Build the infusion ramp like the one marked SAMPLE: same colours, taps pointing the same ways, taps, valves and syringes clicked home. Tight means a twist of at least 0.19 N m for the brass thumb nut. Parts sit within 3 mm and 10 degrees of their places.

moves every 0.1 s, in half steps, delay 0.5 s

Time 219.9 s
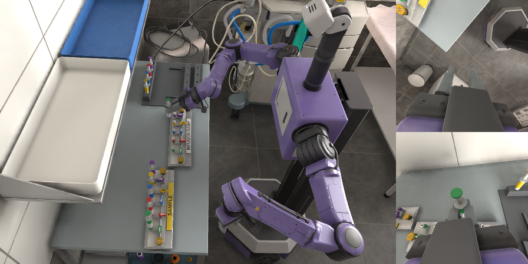C552 R479758482414550487485500599015e558738569 L539754352500600500586500551038e616724329

R511530437498496501500e492514448
R506528473
R502514493
hold
hold
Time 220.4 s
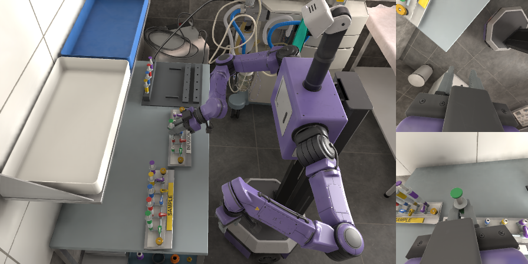C552 R484759453415550485483500599015e547743545 L539754352500600500586500551038e616724329

hold
R500502500
R500504500
R500508500
R500508500
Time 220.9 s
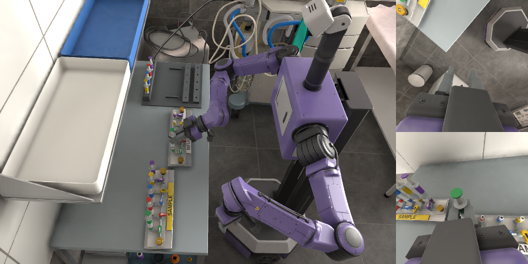C552 R485763448415550484481500598015e546745539 L539754352500600500586500551038e616724329

R502512499500500497500
R500514500
hold
hold
hold
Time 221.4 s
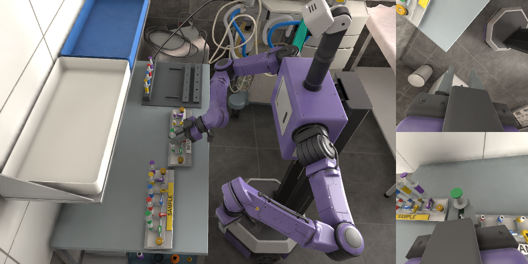C552 R485764447415550484481500598015e546745539 L539754352500600500586500551038e616724329

R497520500500500497500
R494534500502500496500
R494536500
R492536499500500494500
hold
hold
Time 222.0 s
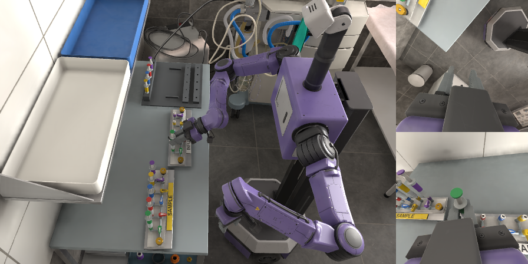C552 R485765447415550484481500598015e546745539 L539754352500600500586500551038e616724329

R492536499502500493500
R493532498
R496516498502500496500
R499502498500500497500
R500498500499500498500
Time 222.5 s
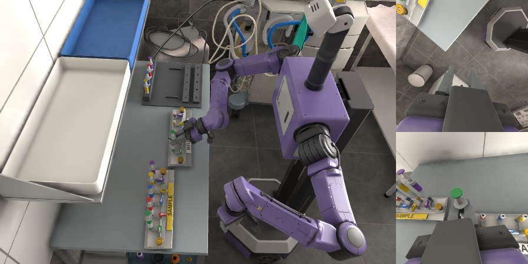C552 R485766447415550484482500598015e546745539 L540753352499600500586501551038e616724329

hold
hold
hold
hold
R500498500500500500512
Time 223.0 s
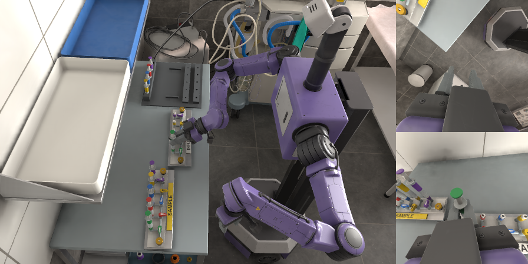C552 R485766447415550484482500598015e546745539 L539754352500600500586500551038e616724329

hold
hold
R500500500
R503498500e503508500
R520488504e505510503
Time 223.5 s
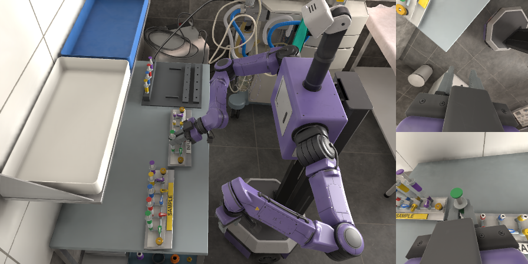C552 R485766447415551484482500598017e546745539 L539754352500600500586500551038e616724329

R543474510500500500505e508512512
R568460523e511510522
R574456539e513510533
R548468573500502500500e521500564
R510486603500506500500e531490590
